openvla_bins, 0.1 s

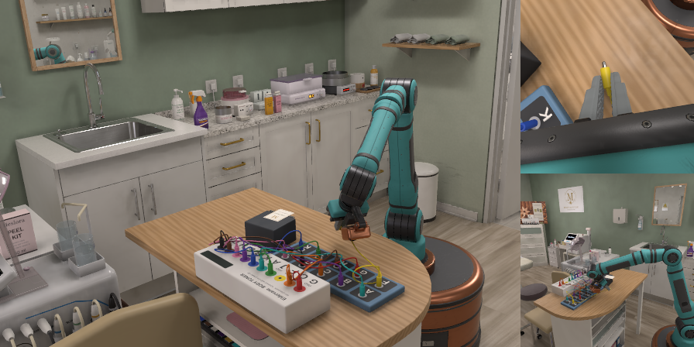R 245 158 1617, -9 59 80, 97 -13 20, 11. Base. Camera 740, -6 -95 -32

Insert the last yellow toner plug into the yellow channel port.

123 127 118 117 138 128 0 128 128 128
